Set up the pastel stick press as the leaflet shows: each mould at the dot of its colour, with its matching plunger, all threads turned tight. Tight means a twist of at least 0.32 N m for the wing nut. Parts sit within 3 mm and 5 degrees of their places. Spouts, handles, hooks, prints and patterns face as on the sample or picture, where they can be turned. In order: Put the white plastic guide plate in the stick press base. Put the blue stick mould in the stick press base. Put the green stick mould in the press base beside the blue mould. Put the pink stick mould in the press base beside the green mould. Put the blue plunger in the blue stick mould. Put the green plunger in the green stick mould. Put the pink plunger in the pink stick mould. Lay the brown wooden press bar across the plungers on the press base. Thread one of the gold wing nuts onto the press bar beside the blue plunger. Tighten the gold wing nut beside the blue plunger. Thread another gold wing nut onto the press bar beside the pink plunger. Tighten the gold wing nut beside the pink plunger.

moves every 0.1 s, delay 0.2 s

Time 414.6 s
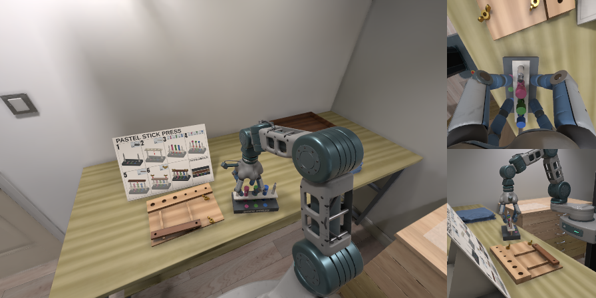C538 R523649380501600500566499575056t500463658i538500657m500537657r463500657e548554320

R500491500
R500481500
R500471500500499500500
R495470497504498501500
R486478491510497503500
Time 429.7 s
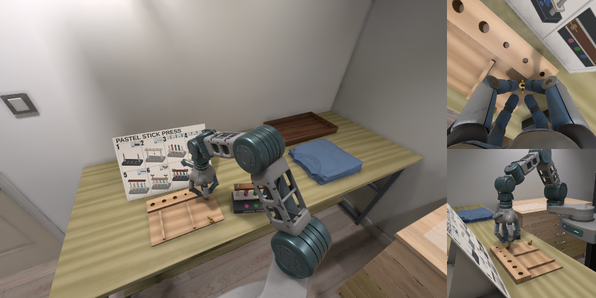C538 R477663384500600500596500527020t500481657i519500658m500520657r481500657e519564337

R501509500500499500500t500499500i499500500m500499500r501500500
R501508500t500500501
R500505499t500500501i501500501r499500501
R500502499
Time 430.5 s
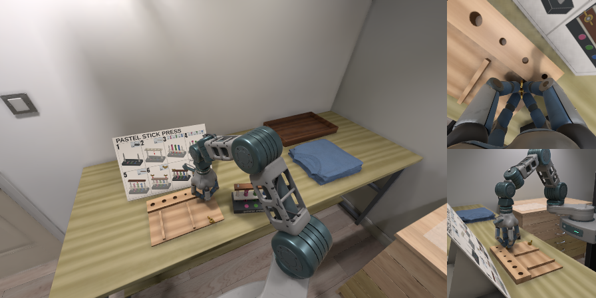C538 R478668384500600500596500528014t500484658i516500658m500517657r484500658e518565338

R501501495
R502501494
R502500494
R502500494
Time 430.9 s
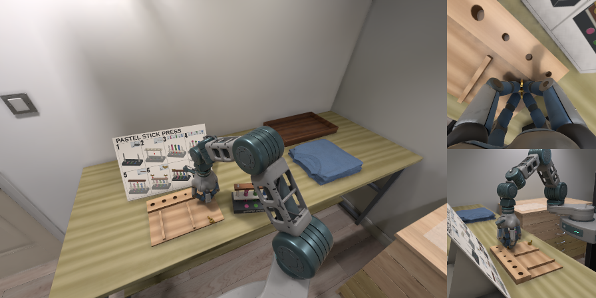C538 R478669382500600500596500528014t500484658i516500658m500517657r484500658e518565337

R502500496
R501500498
Ri500500499
hold
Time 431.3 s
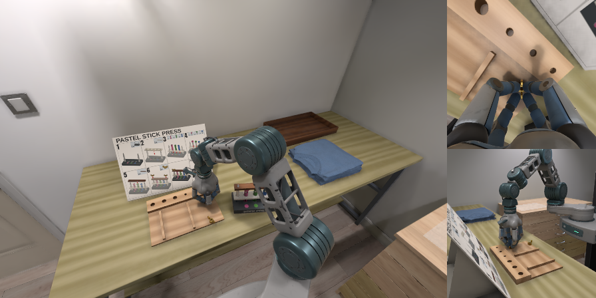C538 R479669380500600500596500528014t500484658i516500658m500517657r484500658e519564335

hold
R500494500t500494500i506500500m500506500r494500500
R500489500
R500486500
R500487500
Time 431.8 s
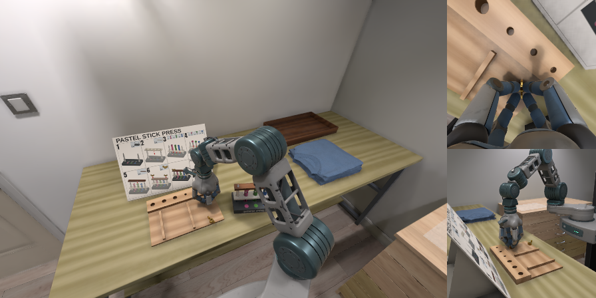C538 R479667380500600500596500528018t500481658i518500657m500519657r482500658e520563334

R500492500
hold
hold
R499504501t500498500i502500500m500502500r498500500
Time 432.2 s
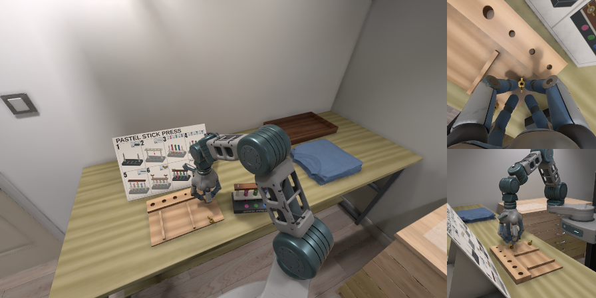C538 R479663380500600500596500528025t500478658i522500657m500522657r478500658e521562334

R498509502
R498513502m500501500e498509504
R499514501e498509504
R500512500
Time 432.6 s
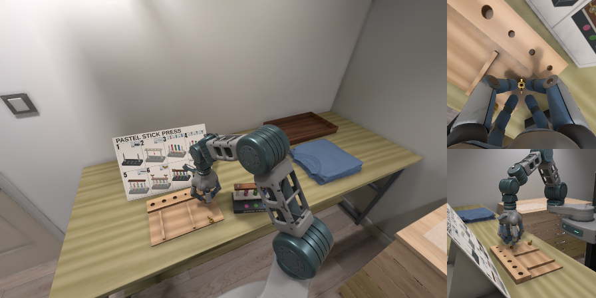C538 R479665380500600500596500528028t500476658i523500657m500524657r477500658e520562334

R499510500500500501500
R500506500
hold
R500500500
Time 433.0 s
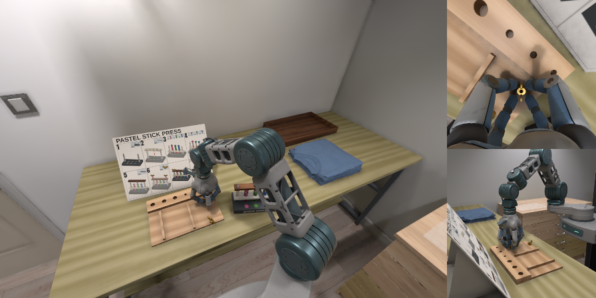C538 R478671380500600500596500529029t500476658i524500657m500524657r476500658e519566336

hold
hold
Rt500505500i496500500m500495500r505500500
hold
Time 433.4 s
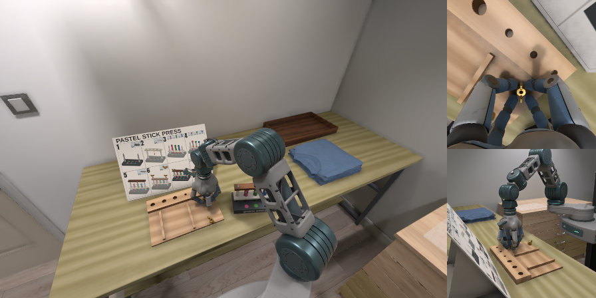C538 R478671380500600500596500528029t500476658i524500657m500524657r476500658e519566336

Rt500506500i496500500m500495500r505500500
Rt500506500i495500500m500495500r506500500
Rt500506500m500495500r505500500
Rt500506500i495500500m500495500r506500500
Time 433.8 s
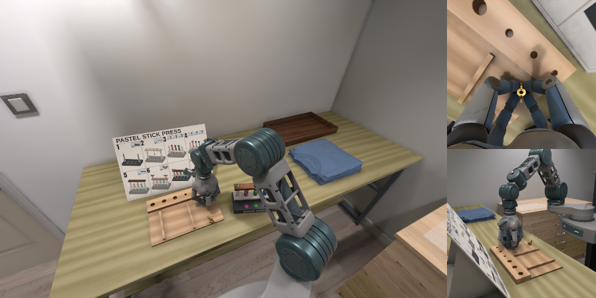C538 R478671380500600500596500528017t500482658i520500657m500519657r481500658e519566336

Rt500500499i495500500m500500499r501500499
Rt500504498i497500499m500495498r504500498
Rt500507496i493500496m500490495r509500495
Rt500508496i492500495m500488495r512500494
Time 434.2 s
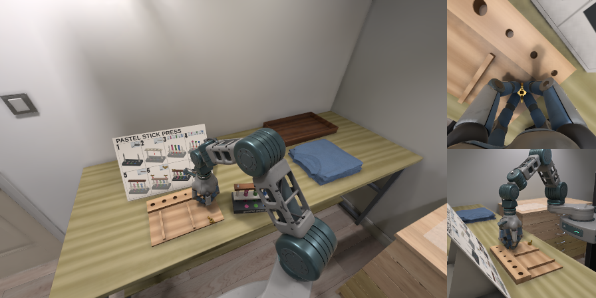C538 R478671380500600500596500528015t500484658i517500658m500518658r483500658e519566336

R500497500t500506497i493500496m500491496r509500496
R500491500500499500500i494500497
R500483500500495500500
R500474500500489500500i493500497m500490496
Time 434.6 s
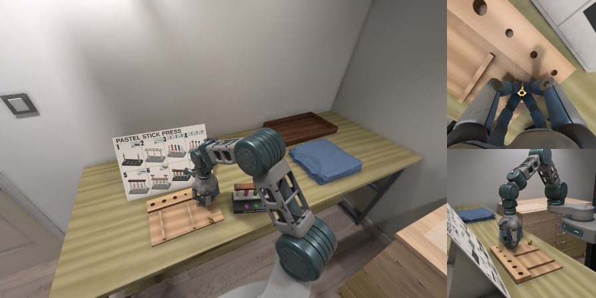C538 R478669380500600500596500529013t500485657i516500657m500517658r484500658e520565335

R500467500500485500500
R500462500500482500500t500506497i492500496m500489495r510500495
R501461500500481500500t500507497i491500495m500488494r511500495
R503462500501481500500t500508497i490500495m500487494
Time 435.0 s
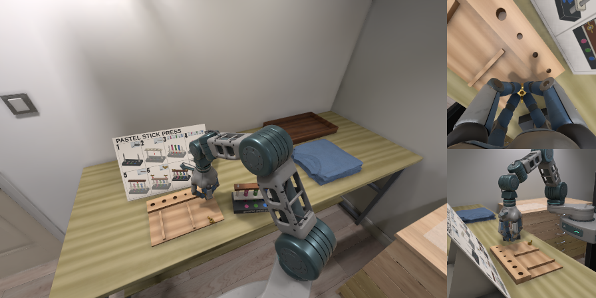C538 R478656380499600500588501547013t500485657i516500657m500517658r484500658e523561332

R506466500503482501500r512500494
R510472500506482503500
R515478499508483504500
R518483499510485504500
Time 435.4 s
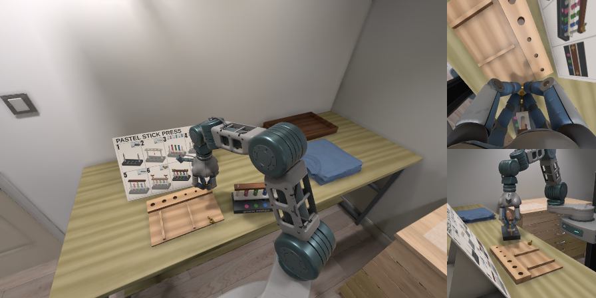C538 R480643380497600503574500567013t500485658i516500657m500517658r484500658e527557328

R520487499512486504500
R522491500513487504500
R524494499514488503500
R525496499515489502500
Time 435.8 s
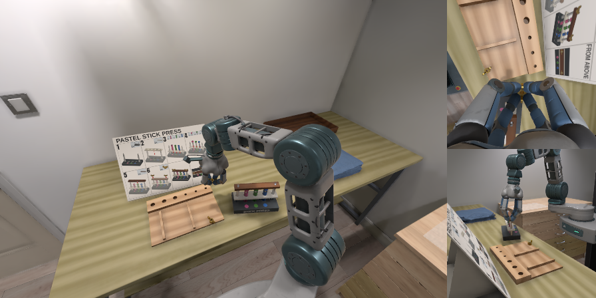C538 R488636380488597520556490582013t500485658i516500657m500517658r484500658e541552315

R526497499515488501500
R528498499515488499500
R529499500515488497500
R530498500514488495500
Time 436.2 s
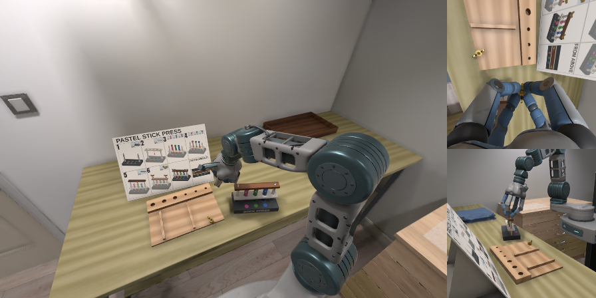C538 R499635381482591538542472587013t500485658i516500657m500517658r484500658e552549303

R532498500512488493500
R535498500509488490500
R535498500506488488500
R535497501502487487500
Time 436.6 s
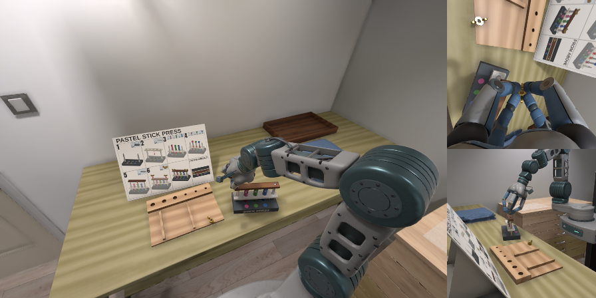C538 R513634381483585550522454586013t500485658i516500657m500517658r484500658e560549294

R534497501499487486500
R532497502495488486500
R530497502492488487500
R529497502490488489500
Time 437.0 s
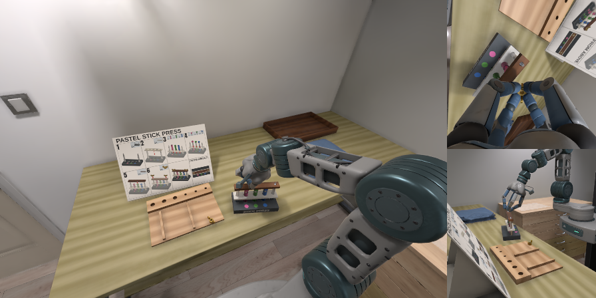C538 R527633381490588547497452588013t500485658i516500657m500517658r484500658e562549290

R528497502488489490500i491501496m499487493r511501495
R526498502487489491500
R524499502486489493500
R524498502485489494500
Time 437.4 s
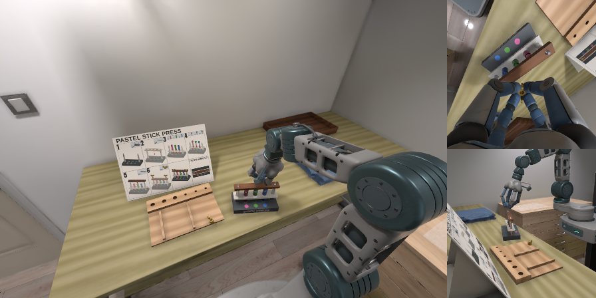C538 R539632381496595531475469592013t500485658i516500657m500517658r484500658e561549295

R524499502485489495500
R522502503485488497500
R518507502487487498500
R514513502490487499500e503509522
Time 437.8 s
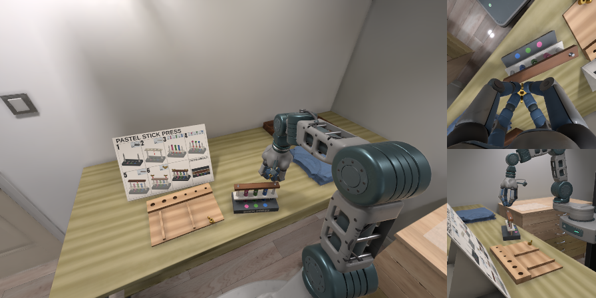C538 R549632381499600509459491591013t500485658i516500657m500517658r484500658e560550306

R509516501494489499500
R505514500498492499500
R501509500500495500500
hold
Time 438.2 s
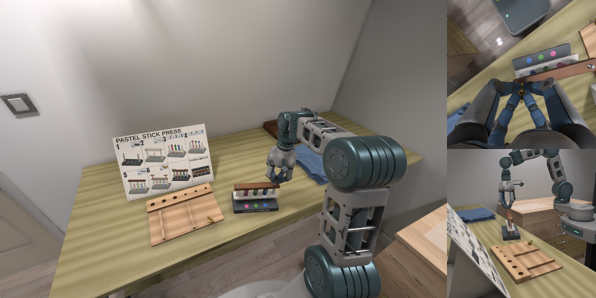C538 R553637382500600499444500583013t500485658i516500657m500517658r484500658e560553313

hold
hold
hold
hold
R499501500501500499500
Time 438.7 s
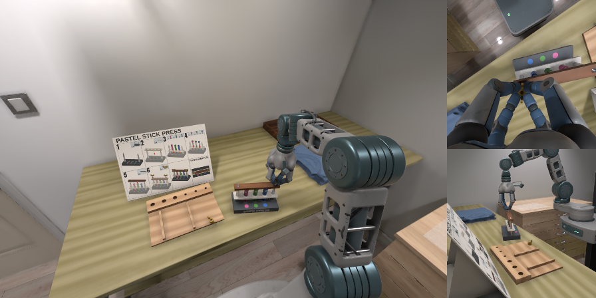C538 R553638382500600499443500582013t500485658i516500657m500517658r484500658e561553313

R499503500
R499503500
R500503500
R500504500
R500504500
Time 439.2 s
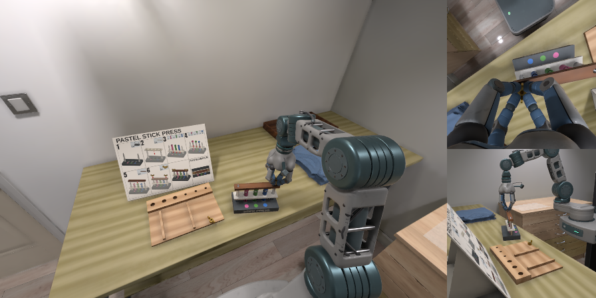C538 R553639382501600500443500582013t500485658i516500657m500517658r484500658e560553313

R500500500
hold
R500500500i491501495m499487494r511501495
hold
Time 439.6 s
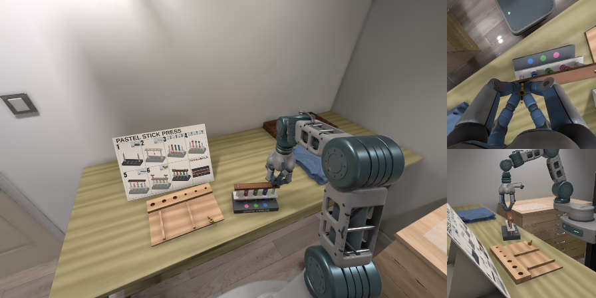C538 R553639382501600500443500582013t500485658i516500657m500517658r484500658e560553313

hold
Ri491501495m499487493r511501494
Ri491501496m499487494r511501495
R500498500i491501496m499487494r511501495
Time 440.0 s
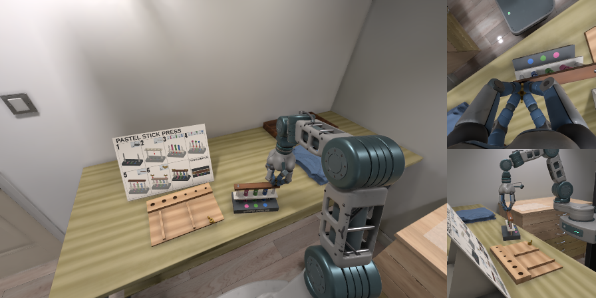C538 R553639382501600500443500582013t500485658i516500657m500517658r484500658e560553313

R500496500t500508496i491501496m499487494r511501495
Ri491501495m499487493r511501494
Ri491501495m499487493r511501494
Ri491501495m499487493r511501494
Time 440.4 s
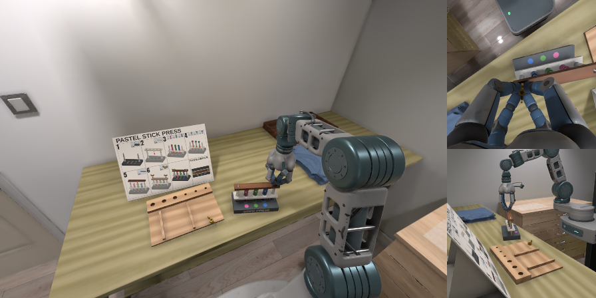C538 R553639382501600500443500582013t500485658i516500657m500517658r484500658e560553313

Ri491501496m499487493r511501495
Ri491501496m499487494r511501495
Ri491501496m499487494r511501495
R500500499i491501496m499487494r511501495
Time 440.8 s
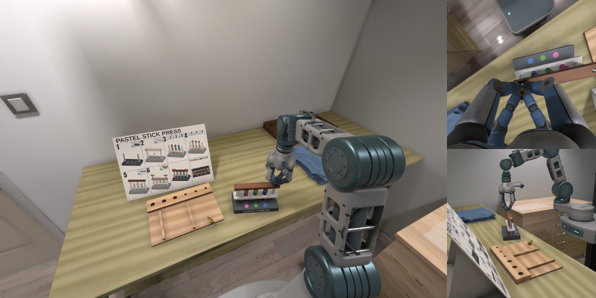C538 R553638382501600500443500582013t500485658i516500657m500517658r484500658e560553313

R500501499i491502496m499487494r511502495
R500502499i491502495m499487493r511502494
R500504500i491502495m499487493r511502494
R500504500i491502495m499487493r511502494
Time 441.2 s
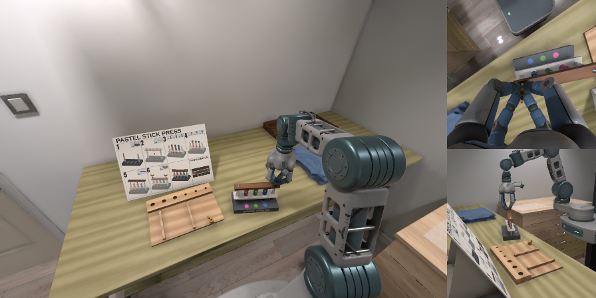C538 R553639381501600500443500582013t500485658i516500657m500517658r484500658e560553313

R500504500i491502496m499487494r511502495
R500500500i491502496m499487494r511502495
Ri491502496m499487494r511502495
Ri491502496m499487494r511502495
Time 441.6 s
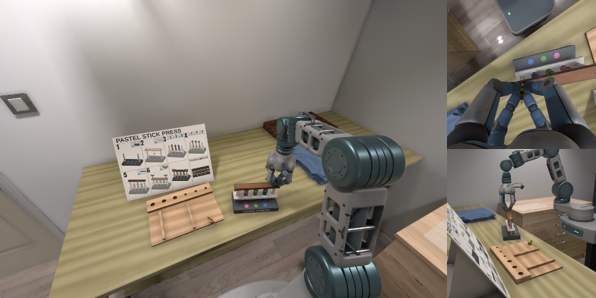C538 R553640381501600500443500582013t500485658i517500657m500517657r484500658e560553313

Ri491502496m499487494r511502495
Ri491502496m499487494r511502495
Ri491502495m499487493r510502494
Ri491502495m499487493r511502494
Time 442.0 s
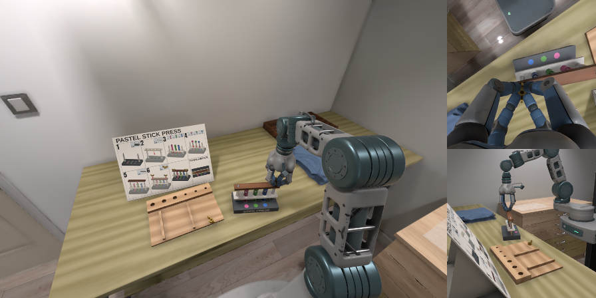C538 R553640381501600500443500582013t500485658i517500657m500517658r484500658e560553313

R500498500i491502495m499487493r511502494
R500495500i491502496m499487494r510502495
R500495500i491502496r510502495
Ri491502496r510502495
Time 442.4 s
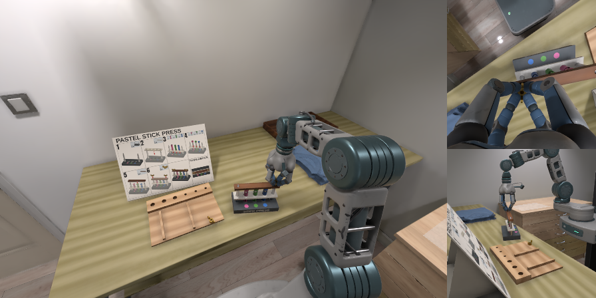C538 R553639381501600500443500582013t500485658i517500657m500517657r485500657e560553312

Ri491502496r510502495
Ri491502496r510502495
Ri491502496r510502495
Ri491502496r510502495
Ri491502496r510502495
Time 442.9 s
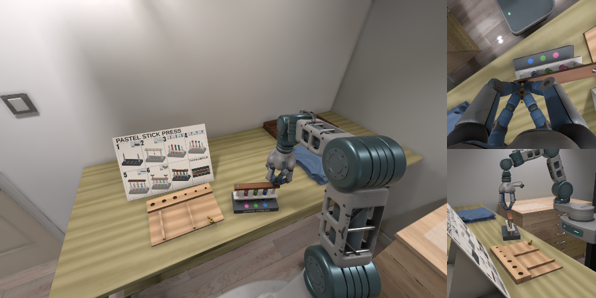C538 R553638381501600500443500582013t500485658i517500657m500517658r484500657e560553312

R501501501501500500500i491502496r510502495
Ri491502496r510502495
R501501500501500501500i491502496r510502495
R500502500i491502495r510502495
R500503500i491502495r510502495
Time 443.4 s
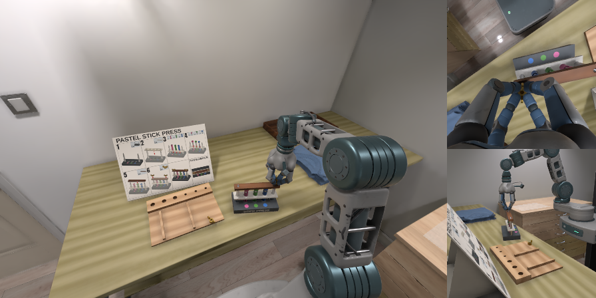C538 R554639382500600501443499582013t500485658i517500657m500517658r484500657e561553312

R500504500i491502495r510502495
R500504500i491502496r510502495
R500500500i491502496r510502495
R500499500i491502496m500486493r510502495
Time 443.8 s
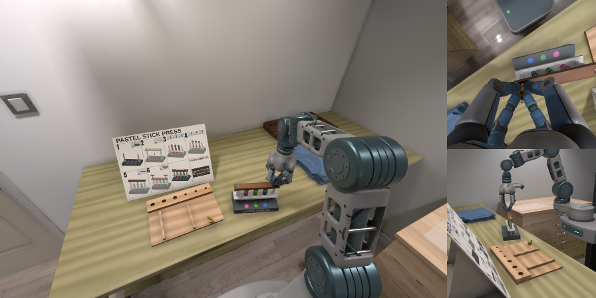C538 R554640382500600502443498582012t500485658i516500656m500517658r484500657e561553312

Ri491502496r510502495
Ri491502496r510502495
Ri491502496r510502495
Ri491502496r510502495
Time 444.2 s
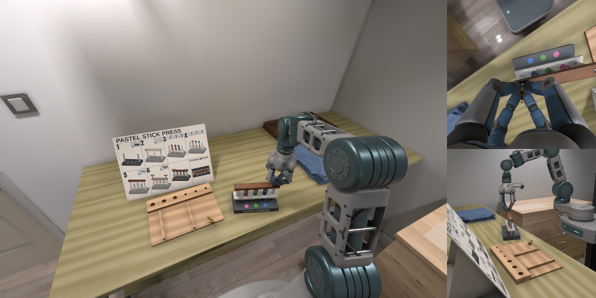C538 R554639382500600502443498582012t500485658i517500657m500517658r484500657e561553312

Ri491502496r510502495
R500498500i491502496r510502495
R500496500i491502496r510502495
Ri491502496r510502495
Rt500507497i491502496r510502495
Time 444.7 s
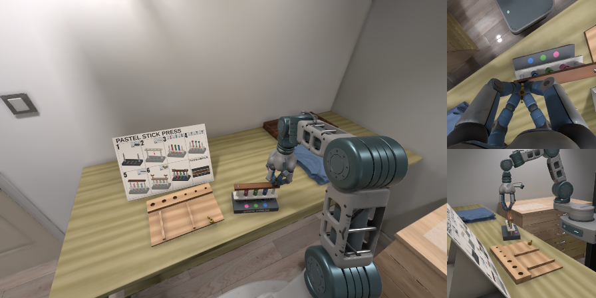C538 R554639382500600502443498582012t500485658i517500657m500517658r484500657e561553312

Ri491502496r510502495
Ri491502496r510502496
Ri491502496r510502495
Ri491502496r510502495
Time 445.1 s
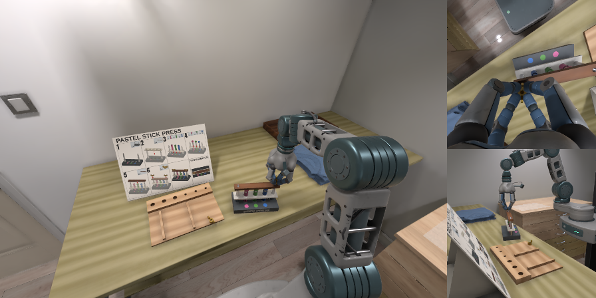C538 R554638382500600502443498582013t500485658i517500657m500517658r484500657e561553312

R499501500i491502496r510502495
R499502499i491502496r510502495
R499503499i491502496r510502495
R500503500i491502496r510502495
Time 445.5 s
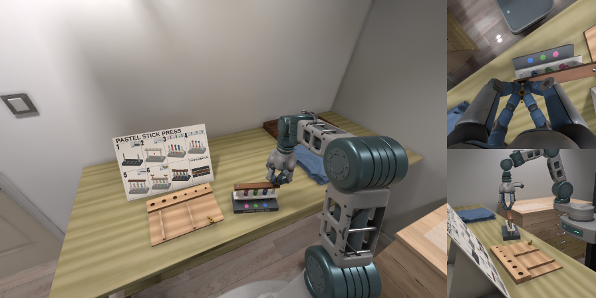C538 R553639382500600502443498582013t500485658i517500657m500517658r484500658e561553312

R500504500i491502495r510502495
R500504500i491502495r510502495
R500499501i491502495r510502495
Rt500508496i491502496r510502495
